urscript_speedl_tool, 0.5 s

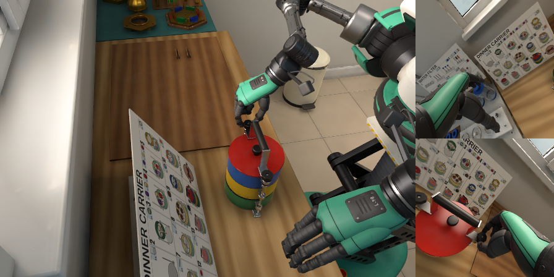R 122 615 618, 1 100 -1, -99 0 -17, 11, tips 14 29 124, 16 65 125, 6 44 71, -10 40 63, -22 41 57. L 194 487 232, 0 100 0, 98 0 18, 96, tips 15 12 123, 21 -106 124, 4 -106 125, -13 -107 122, -28 -104 102. Base. Camera 802, 2 74 67, 100 -2 0

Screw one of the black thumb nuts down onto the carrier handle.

speedl(in_tool([0.000, 0.000, 0.000, 0.00, 0.00, 0.00]), a=5) # right
rq_move(215) # right
set_thumb([-0.031, -0.024, 0.006]) # right
set_index([0.020, 0.023, 0.007]) # right
set_middle([0.000, 0.000, 0.000]) # right
set_ring([0.000, 0.000, 0.000]) # right
set_little([0.000, 0.000, 0.000]) # right
speedl(in_tool([0.000, 0.000, 0.000, 0.00, 0.00, 0.00]), a=5) # left
rq_move(0) # left
set_thumb([0.000, 0.000, 0.000]) # left
set_index([0.000, 0.000, 0.000]) # left
set_middle([0.000, 0.000, 0.000]) # left
set_ring([0.000, 0.000, 0.000]) # left
set_little([0.000, 0.000, 0.000]) # left
set_base([0.000, 0.000, 0.000])
